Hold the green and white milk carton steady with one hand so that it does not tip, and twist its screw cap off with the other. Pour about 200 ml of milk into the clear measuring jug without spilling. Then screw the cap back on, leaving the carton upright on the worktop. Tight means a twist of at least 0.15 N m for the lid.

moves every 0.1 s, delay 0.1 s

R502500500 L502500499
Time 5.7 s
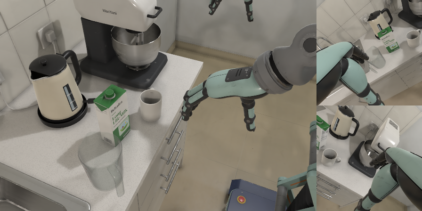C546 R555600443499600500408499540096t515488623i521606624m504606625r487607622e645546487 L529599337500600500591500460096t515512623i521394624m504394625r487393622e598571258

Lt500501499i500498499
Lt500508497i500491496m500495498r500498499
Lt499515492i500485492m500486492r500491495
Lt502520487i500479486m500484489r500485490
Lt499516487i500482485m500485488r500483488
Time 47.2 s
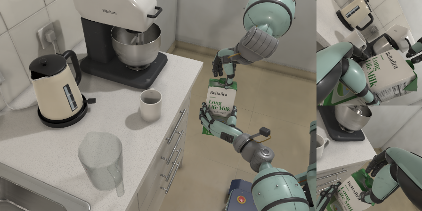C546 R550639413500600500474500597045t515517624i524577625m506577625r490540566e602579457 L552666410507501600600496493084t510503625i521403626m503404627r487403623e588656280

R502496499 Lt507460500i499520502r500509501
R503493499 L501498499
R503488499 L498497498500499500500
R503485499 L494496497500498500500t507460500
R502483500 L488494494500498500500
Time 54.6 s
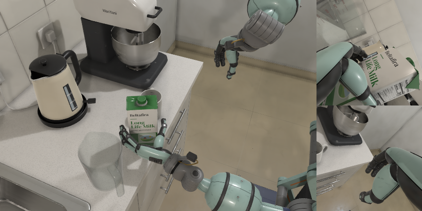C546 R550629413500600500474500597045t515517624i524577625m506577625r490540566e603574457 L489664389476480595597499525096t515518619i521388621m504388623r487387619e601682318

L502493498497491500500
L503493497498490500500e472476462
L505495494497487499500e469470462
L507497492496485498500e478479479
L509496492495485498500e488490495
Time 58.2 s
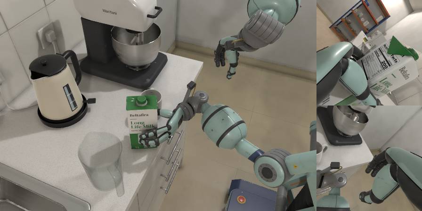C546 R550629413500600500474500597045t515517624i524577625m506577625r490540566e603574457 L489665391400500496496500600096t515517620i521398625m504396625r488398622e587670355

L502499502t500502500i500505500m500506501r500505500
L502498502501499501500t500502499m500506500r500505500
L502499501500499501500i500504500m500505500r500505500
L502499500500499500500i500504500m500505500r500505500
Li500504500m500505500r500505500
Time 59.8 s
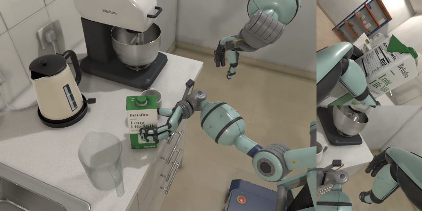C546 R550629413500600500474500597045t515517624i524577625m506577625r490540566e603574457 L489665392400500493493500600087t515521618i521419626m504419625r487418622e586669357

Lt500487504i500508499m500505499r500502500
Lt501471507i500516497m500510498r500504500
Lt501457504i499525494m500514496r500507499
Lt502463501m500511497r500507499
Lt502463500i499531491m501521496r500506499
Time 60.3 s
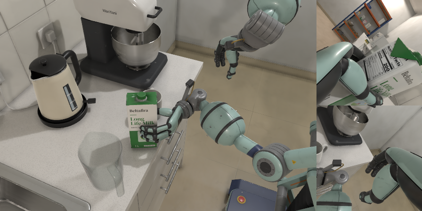C546 R550629413500600500474500597045t515517624i524577625m506577625r490540566e603574457 L489665393400500493493500600055t515498624i520429624m504427624r488424621e586669357

L502497499t502458498i500532490m501522496r500505500
L501495499t502457497r500505500
L501491499r500505500
L502487499t503454496i492528489
L503486499
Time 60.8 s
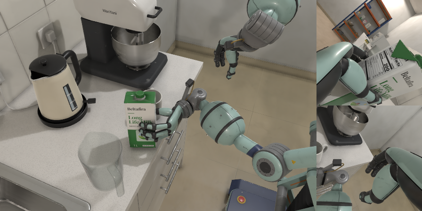C546 R550629413500600500474500597045t515517624i524577625m506577625r490540566e603574457 L489664393400500493493500600053t511500625i529433625m505429627r487426622e586669357

L503489499t509454496m500519492r501506499
L502491499
hold
Lt509454496i497529488r500505499
hold
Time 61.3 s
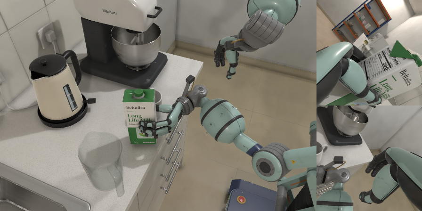C546 R550629413500600500474500597045t515517624i524577625m506577625r490540566e603574457 L489661393400500493493500600053t513499625i523431626m504430627r488428622e586669357

hold
L504496498500501501500
L505495497500503501500e494496498
L506494496501506500500
L508492494501509500500
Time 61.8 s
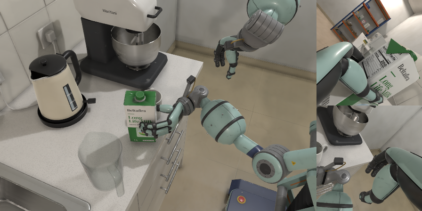C546 R550629413500600500474500597045t515517624i524577625m506577625r490540566e603574457 L490660392400500496496500600053t516499626i517431626m504431626r488431621e586670353

L512490493501512500500t504455496r500502500
L515488491501515500500
L518487491501517501500
L520487491501518501500
L521488492500519501500e504505461
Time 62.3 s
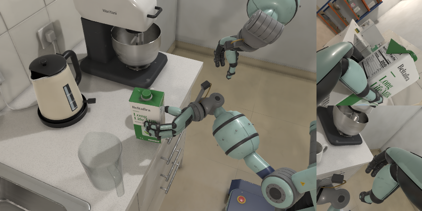C546 R550629413500600500474500597045t515517624i524577625m506577625r490540566e603574457 L497656389403500523523498597053t516499626i517431626m504431626r487431621e593679334

L521489493500519501500t503455496e503501461
L522492497501519500500e504500465
L524494500501518500500e504498468
L525498503501518500500
L525501506501519500500
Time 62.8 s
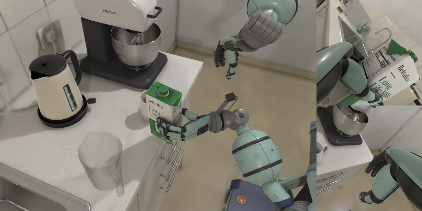C546 R550629413500600500474500597045t515517624i524577625m506577625r490540566e603574457 L508653389416500555555498583053t515499626i517431626m504431626r487430621e597679312

L525505509501519500500
L526508512501518500500
L527510515501518500500
L527511517501519500500
L528512517501519500500
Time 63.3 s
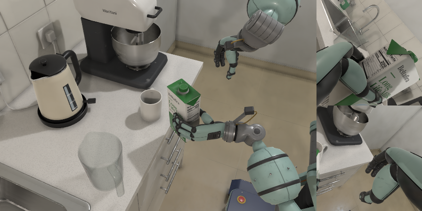C546 R550629413500600500474500597045t515517624i524577625m506577625r490540566e603574457 L523658397441499580580496559053t514499626i517431626m504431626r487430621e601676297

L528511517501518500500
L529511517501518500500t503455496i503530488r500502500
L529510517501519500500
L529509515501519500500
L528507513501518500500i498529489m500518492
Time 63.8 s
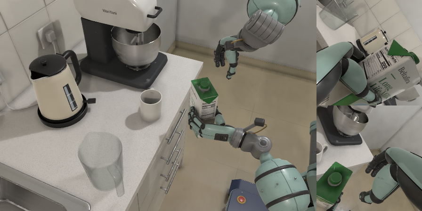C546 R550629413500600500474500597045t515517624i524577625m506577625r490540566e603574457 L539664407472498596596496528053t512499625i522431626m505431626r487429622e603673290

L525504510500515499500
L521503508500512499500t507455496r500504499
L515501505501509500500
L510500503500506500500t508456496
L506499501500503500500
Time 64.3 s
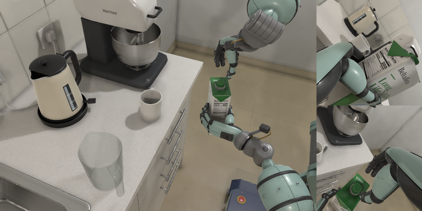C546 R550629413500600500474500597045t515517624i524577625m506577625r490540566e603574457 L550667412495497600600495505053t513499626i519431626m504431626r487429622e602671287

hold
hold
hold
hold
hold
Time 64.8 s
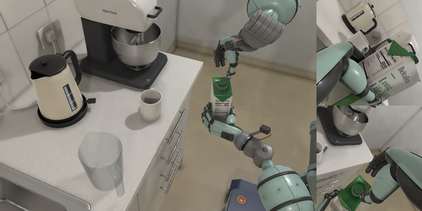C546 R550629413500600500474500597045t515517624i524577625m506577625r490540566e603574457 L551667413497497600600495503053t514499626i519431626m503431626r487430622e602671287

hold
L502499500
Lt507455496r500503500
hold
hold
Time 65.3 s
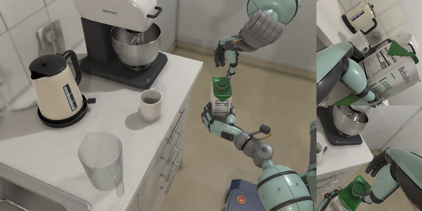C546 R550629413500600500474500597045t515517624i524577625m506577625r490540566e603574457 L551668413497497600600495503053t514499626i519431626m503431626r487430622e602671287

R503501499 L502498499500501501500
R504504499 L502498499500501502500
R505509500 L502498499500500503500
R506512500499499500500e499504502 L502498499501500503500
R507515500e500499500 L502498499501500503500
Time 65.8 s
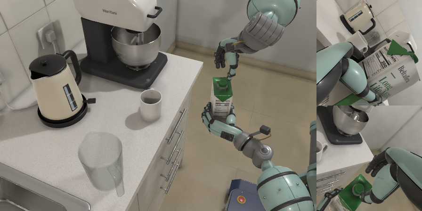C546 R551632413500600500474500597045t515517624i524577625m506577625r490540566e603574457 L551667413498497600600499502053t514499626i519431626m503431626r487430622e604672287

R507515500500499500500e499503500 L503498500501500502500
R506513499 L503497500500500501500
R504512499
R503509499
R502507499
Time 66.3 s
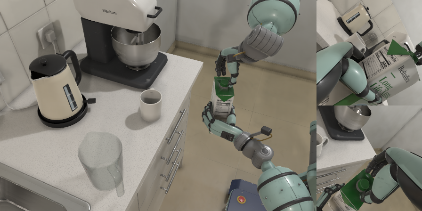C546 R553639414500600500473500596045t515517624i524577625m506577625r490540566e603576458 L551667413498497600600502502053t515499626i519431626m503431626r487430622e605673288

R502504499
R503502499
hold
hold
hold
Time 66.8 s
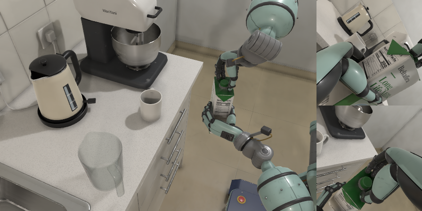C546 R553641413501600500473500596045t515517624i524577625m506577625r490540566e603577458 L551667413498497600600502502053t515499626i519431626m503431626r487430622e605673288

R501499499500499501500t500503500i500496500m500496500
Rt500506500i500493500m500493500
R501499499t500509500i500490500m500490500
Rt500511500i500489500m500489500
Rt500510500i500489500m500489500
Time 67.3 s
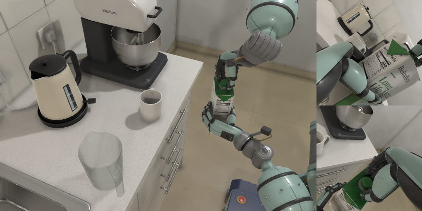C546 R552641413500600500472500596030t515524624i524569626m506569626r490540566e603576458 L551667413498497600600502502053t515499626i519431626m503431626r487430622e605673288

Ri500495500m500495500
Rt501503499i499498499m500498499
Rt502515495i498493497m500494496r500500498
Rt503525491i498488496m500488494r500500497
Rt503528489i498486495m499487494
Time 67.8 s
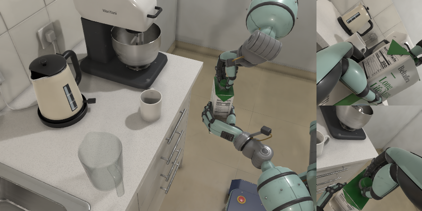C546 R552641413500600500472500596020t515528624i524563625m506563625r490540565e603577458 L551667413498497600600502502053t515499626i519431626m503431626r487430622e605673288

Rt502527490i498486495m499486494r500500497
R502499499r500500497 Lt505456496m501518492
hold
Rr500500497
hold
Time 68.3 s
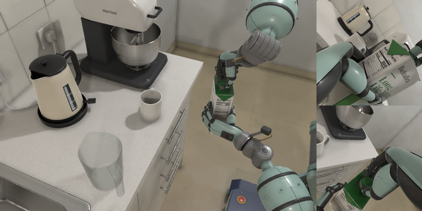C546 R552642413500600500472500596019t515529624i524562625m505563625r490540561e603577458 L551667413498497600600502502053t514499626i519431626m503431626r487430622e604673288

hold
R502499499500493500500r500501498
R502499499500486500500
R503498499500480500500
R503498499500475501500m500487495r500501499e507499518 L502498499
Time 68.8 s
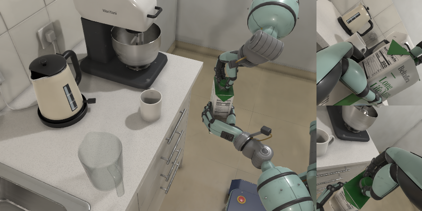C546 R552642413500600500459500591019t515529624i524562625m505563625r490541557e604576461 L551667413498497600600502502053t514499626i519431626m503431626r487430622e604673288

R502498500500468501500
R503499499500462500500
R503498499500458500500t501526490r500501499e516505537
R503499500499455500500
R503499500499453500500e521511540
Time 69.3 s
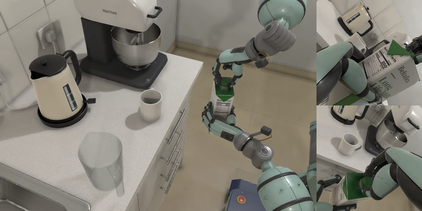C546 R552641413500600500411500545018t515529624i525562625m506563625r490543556e612575477 L551667413498497600600502502053t514499626i519431626m503431626r487430622e604673287

R503499499500454500500
R502499499500457500500
R502499499499459500500e514514523
R502499500499462500500
R503499500499466500500
